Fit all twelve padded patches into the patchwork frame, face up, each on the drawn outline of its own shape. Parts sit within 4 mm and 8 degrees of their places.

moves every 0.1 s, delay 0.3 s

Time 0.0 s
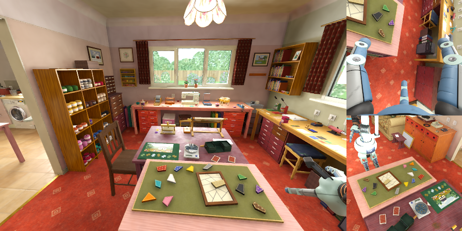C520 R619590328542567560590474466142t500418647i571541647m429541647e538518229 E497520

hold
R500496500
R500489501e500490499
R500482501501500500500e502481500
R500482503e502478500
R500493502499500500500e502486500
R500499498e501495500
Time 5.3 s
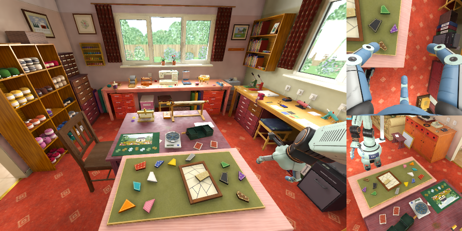C530 R613615350521587544596490474104t500436647i551529647m450529647e559515261 E494530

R491549509489501506500t500509500i490494500m510494500
R489549506489501506500t500509500i495497500m505497500
R489549504489501505500t500511500i495497500m505497500
R489550502489501504500t500512500i496498500m504498500
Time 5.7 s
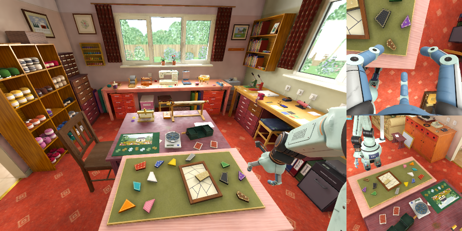C530 R610637356511595528596497473079t500446647i539522647m461522647e569522281 E494530

R490551500490501504500t500503500i495497499m505497499
R491548499492501503500t500514496i480489493m520489493
R492547498494501502500t500506499i494497498m506496498
R495538499497501501500t500516496i485492494m515492494
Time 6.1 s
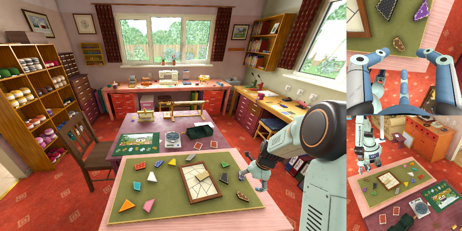C530 R605660357504599510596499472059t500459647i532518647m468518647e576534299 E494530

R498527499t500497502i510506503m490506503
R500515499500500500500
R500506499
R500502500
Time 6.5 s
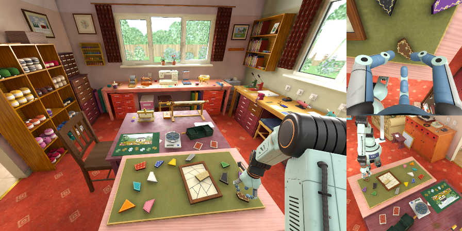C530 R601679357500600500596500471033t500471645i519511643m481511643e579547311 E494530

hold
hold
hold
R499506501
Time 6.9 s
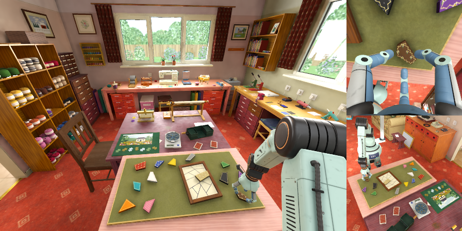C530 R601684357500600500596500471051t500466647i529517646m471517646e580550313 E494530

R498512502501501500500
R499512502
R500509500
R500507500
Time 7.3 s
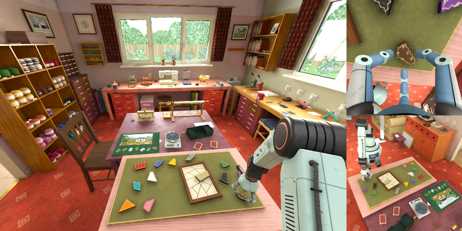C530 R601686357500600500596500470052t500466647i529517646m471517646e580550314 E494530

R500504500
R500502500
hold
hold
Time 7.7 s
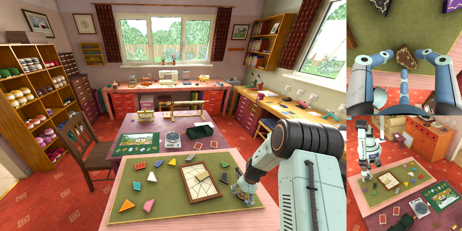C530 R601689357500600501595500470052t500466647i529517646m471517646e581553316 E494530

hold
Rt500505500i492495501m508495501
hold
Rt500505500i496497500m504497500
Rt500505500i499499499m501499499
Rt500501500i497498499m503498499
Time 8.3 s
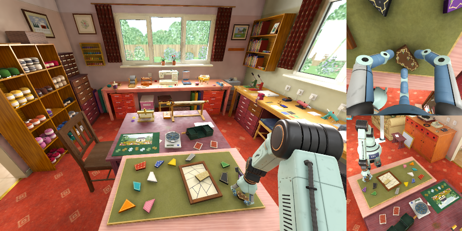C530 R601690357500600501595500470049t500467647i528517647m472516647e581554316 E494530

Rt500503499i493496498m507496498
R499496500500499500500
R497490500500497500500m506498498
R493487500501492499500i494498498
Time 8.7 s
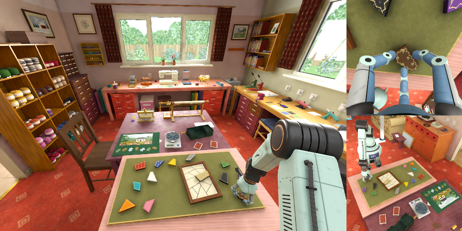C530 R601690357500600501595500470040t500471647i524514647m476513647e581554316 E494530

R488488500503487499500
R485490501503484499500
R484492500503483498500
R484493501503482498500
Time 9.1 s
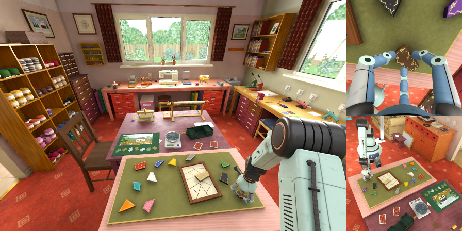C530 R599686357501600502598500478039t500471647i524513647m477513647e580551314 E494530

R483494501503482498500
R483495501503482498500
R484495500503483498500
R484495501502482498500
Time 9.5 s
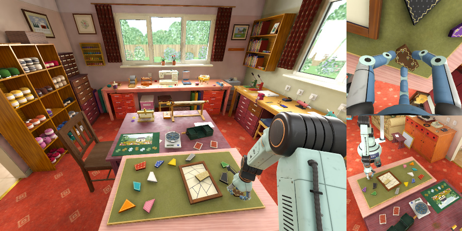C530 R592682358502600508600497504039t500471647i524513647m477513647e575546312 E494530

R483496501502482498500
R483497501502482498500
R484496500501482498500
R484496500501482498500
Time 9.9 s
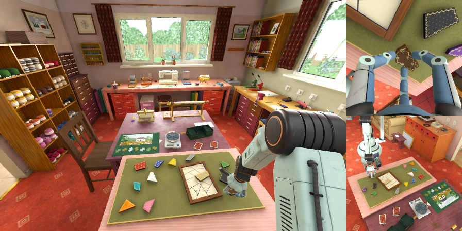C530 R584680358503599512595493531039t500471647i524513647m477513647e570543310 E494530

R484497501501482498500
R483498501500482498500
R483497501500482498500
R483497501500482498500
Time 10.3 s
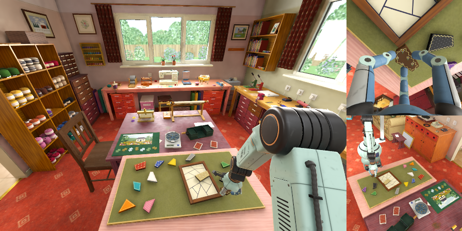C530 R577678358503599515582489556039t500471647i524513647m477513647e566541309 E494530

R484498501500483498500
R484498501499482498500
R484498501499482498500
R483498501500482498500
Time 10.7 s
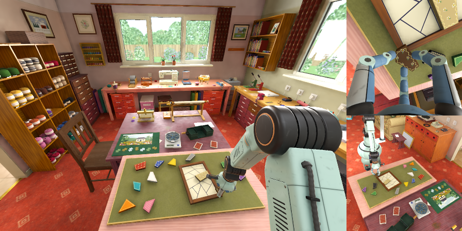C530 R570677359502599516564486576039t500471647i524513647m477513647e562540308 E494530

R483499501500482498500
R483499501500482498500
R484499501499482498500
R484498501499482498500
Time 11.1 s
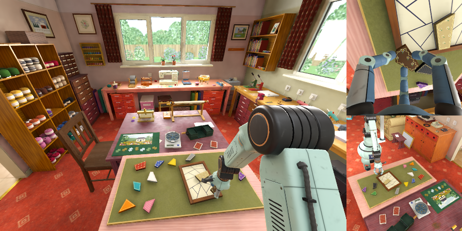C530 R563676359501599516543485589039t500471647i524513647m477513647e558539308 E494530

R484499501499483499500
R483499502499482499500
R483500502498482498500
R484500501498482498500
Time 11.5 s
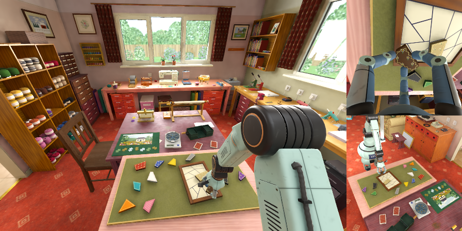C530 R555676360500599515513485598039t500471647i524513647m477513647e554539308 E494530

R484500501497483498500
R484500501497482499500
R483501501497482499500
R484502501497483499500
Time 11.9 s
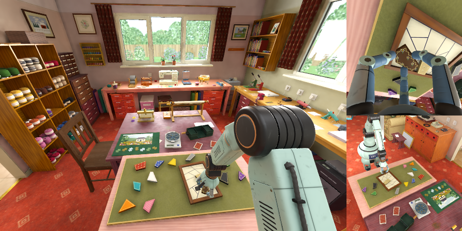C530 R548676360499599512486488598039t500471647i524513647m477513647e551539308 E494530

R484502502497483499500
R484503501496482499500
R484504501496483499500
R487507501497486499500
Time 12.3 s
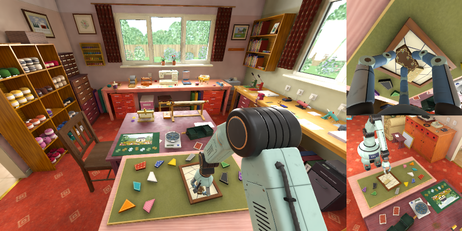C530 R540676360499600507459493591039t500471647i524513647m477513647e547541310 E494530

R492511501498490499500
R495512500498495500500
R498507500
R500503500500500500500
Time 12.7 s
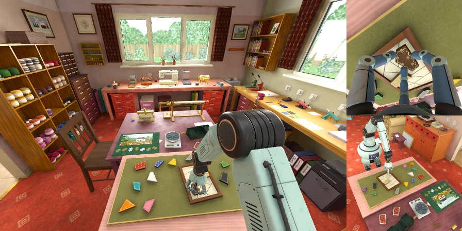C530 R534679361500600502439499579039t500471647i524513647m477513647e543544312 E494530

hold
hold
R500504501499500500500
R500508501499501499500
R500509501499501499500
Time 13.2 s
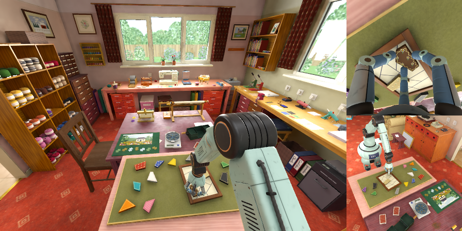C530 R533682361500600500437500577039t500471647i524513647m477513647e542547314 E494530

R500509500
R500508499
R500507499
R500505499
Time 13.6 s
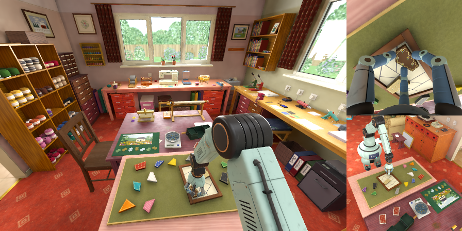C530 R533684361501600499437501578039t500471647i524513647m477513647e541549316 E494530

R500503500
hold
hold
Rt500502499i497499499m503500499
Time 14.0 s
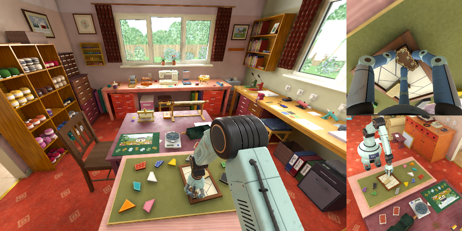C530 R533687361501600499437501578039t500471647i524513647m477513647e541551318 E494530

Rt500499500i500500501m501500500
Rt500498500i502501500m498501500
Rt500496500i504502500m497502500
Rt500494500i507504500m494504500
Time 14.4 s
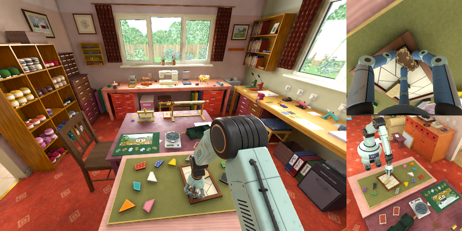C530 R533687361500600499437501578039t500471647i524513646m477513647e541551318 E494530

Rt500496500
Ri507504501
Ri506504501
R497497500
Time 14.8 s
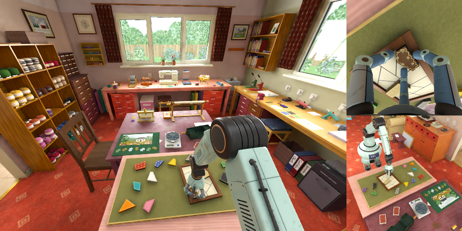C530 R533687361501600499437501578049t500466647i527515646m472516647e541551318 E494530

R492490499502501500500
R481485496505502501500i500499500
R466485493508503503500i498498500
R456488492509504504500i497498500
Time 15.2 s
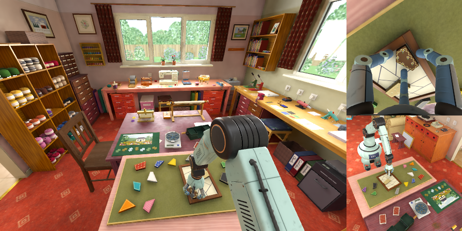C530 R532686361501600499437501578056t500465647i533519647m470517647e541551317 E494530

R451491491508505504500
R450494491506505505500
R448495492505505506500
R449496492502504505500
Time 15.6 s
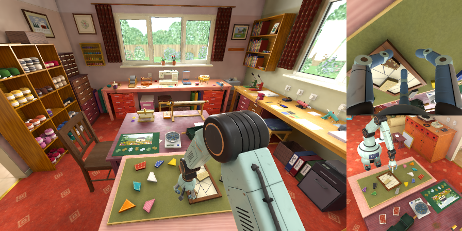C530 R517680358497599511442489581054t500465647i531517647m470517647e535544311 E494530

R448497491500504504500
R449499491499505503500
R449500492498505503500
R448500492498504503500
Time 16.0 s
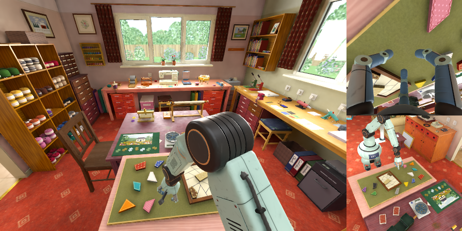C530 R494678355491598517449481584054t500465647i530517647m470517647e524543306 E494530

R448501492497504502500
R448502492495505500500
R448503492493505498500
R450505493493504496500
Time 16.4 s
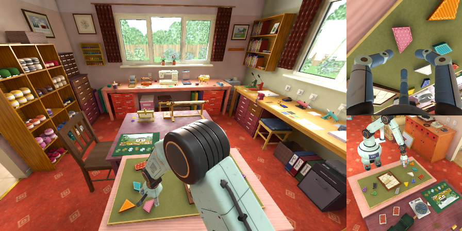C530 R471678351489598515456481588054t500465647i530517647m470517647e513547303 E494530

R450508493493504494500
R459512494494504495500
R475516496496503497500
R488514498498501498500
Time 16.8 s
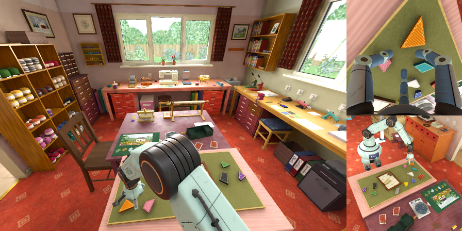C530 R449680347495600506462493592054t500465647i530517647m470517647e500556302 E494530

R496509500
hold
R500501500500500501500
hold
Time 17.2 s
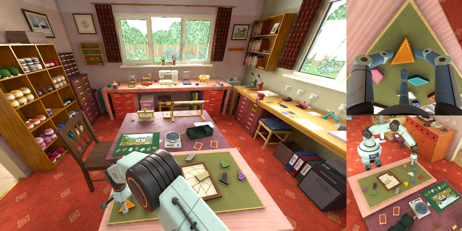C530 R439685346500600500465500594054t500465647i530517647m470517647e491569302 E494530

hold
R501505501
R501509501
R501508501
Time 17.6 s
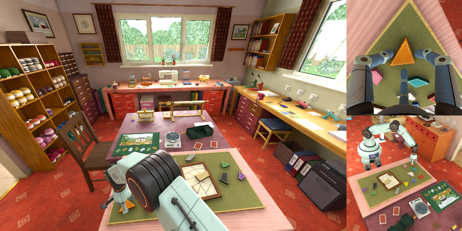C530 R439686346500600500465500594054t500465647i530517647m470517647e491570303 E494530

R500505500
hold
hold
hold
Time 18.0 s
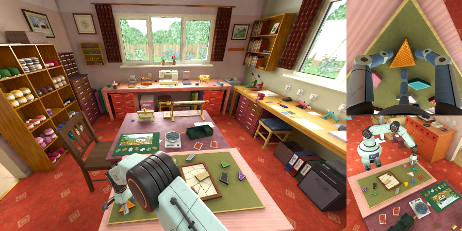C530 R439689346500600500465500594054t500465647i530517647m470517647e491571303 E494530

Rt500506500i495497500m506497500
hold
Rt500506500i495497500
Rt500506500i495497500m505497500
Rt500503499i496498499m505498499
Rt500503499i495498498m505497498
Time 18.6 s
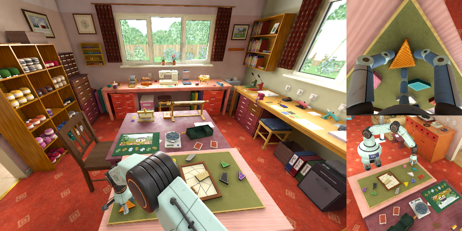C530 R439689346500600500465500594045t500469647i527515647m473515647e491572303 E494530

R502497501500502501500
R506490501500505501500t500503499
R513486501501508502500
R521487502503513503500
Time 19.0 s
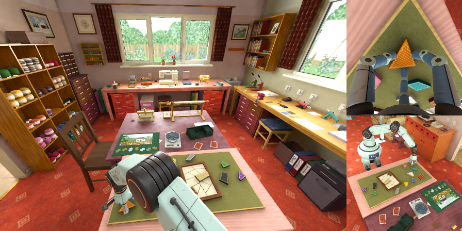C530 R439689346499600500465500594039t500472647i524514647m476514647e491572303 E494530

R526490504503517504500
R528491504503518504500
R529493504503518504500
R529494504502519504500
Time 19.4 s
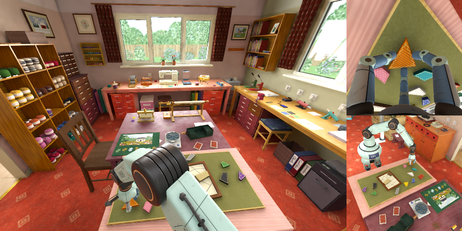C530 R446684347496600504480496598039t500472647i524514647m476513647e495564303 E494530

R529494504502519504500
R529495504501518503500
R529496504501518503500i497497499
R529496505501519503500
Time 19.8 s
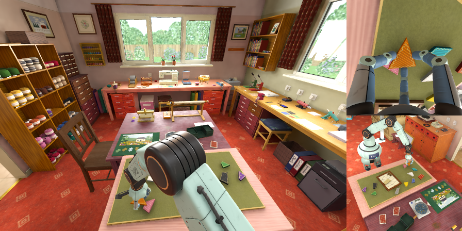C530 R458681349491599509510492599039t500472647i524514646m476513647e503555303 E494530

R528496504501519503500
R529497504500519503500
R529497505500519502500
R529497505499518502500
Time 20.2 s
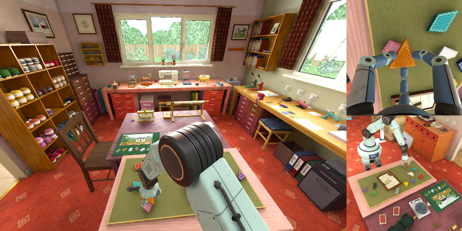C530 R471679351489598514537491592039t500472647i524513647m476513647e511549303 E494530

R529497504499519502500
R529498504499519502500
R530498505499519502500
R529498505499518501500
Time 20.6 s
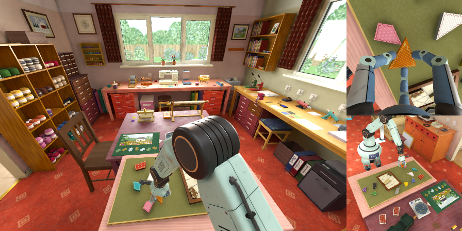C530 R484678353489598516562494578039t500472647i524513647m476513647e518545304 E494530

R529498504498519501500
R529498504499519502500
R530499505499519502500
R529499505498518501500
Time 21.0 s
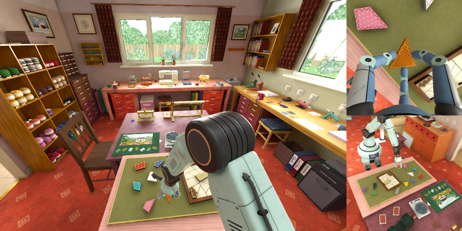C530 R497677355491598518582497557039t500472647i524513647m476513647e524542305 E494530

R528499504497518501500
R528500505498519501500
R529500505497519501500
R530500505496519500500
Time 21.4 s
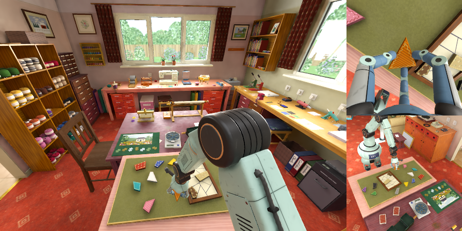C530 R510677357493598517595501531039t500472647i524513647m476513647e531541306 E494530

R529500505496519500500
R528501505496519500500
R528501505496518500500
R529502505495518500500
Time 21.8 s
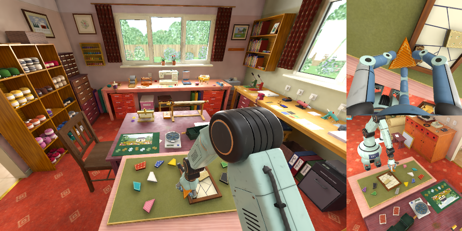C530 R523677359496599514600504502039t500472647i524513647m476513647e537540307 E494530

R529504505494518500500
R527505505494518499500
R523508504495515499500
R516512503497510499500
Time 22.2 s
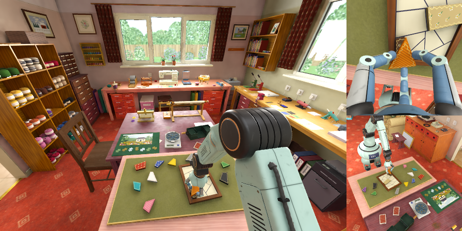C530 R534677360498600508597504477039t500472647i524513647m476513647e543542310 E494530

R509512501499506500500
R503507501
R500503500
hold
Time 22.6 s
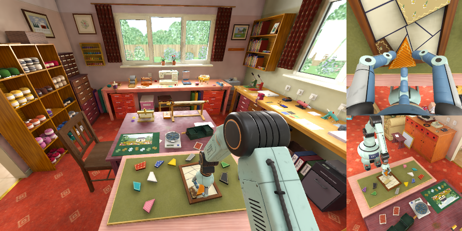C530 R545681362500600501589501455039t500472647i524513647m476513647e548546314 E494530

hold
Ri496499499m503497499
hold
R501501500
R502502499
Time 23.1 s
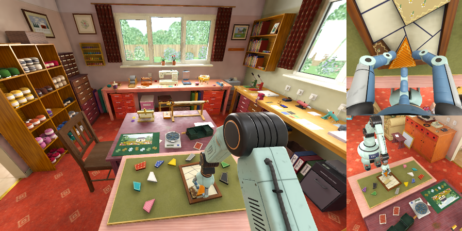C530 R545683362500600501589501454039t500472647i524513647m476513647e548547316 E494530

R502504499500500501500
R501506499
R500508500
R499508499
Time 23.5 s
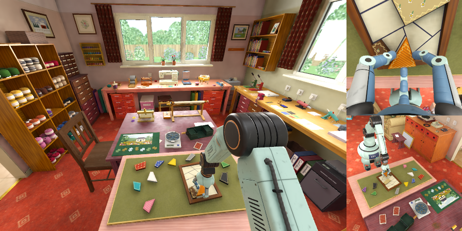C530 R545683362500600501589501454039t500472647i524514647m476513647e549547316 E494530

R498506499
R499503499
R500502500
hold
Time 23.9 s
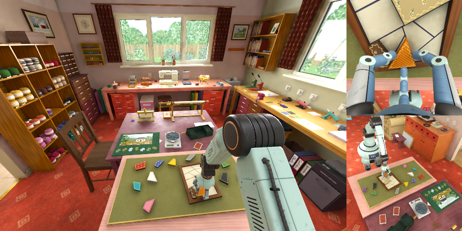C530 R545686362499600501589502454039t500472647i524514647m476513647e549549317 E494530

hold
Ri498498499m503499499
Rt500501500i499499500m501500500
Rt500499500i501501500m499501500
Rt500497500i503502500m497502500
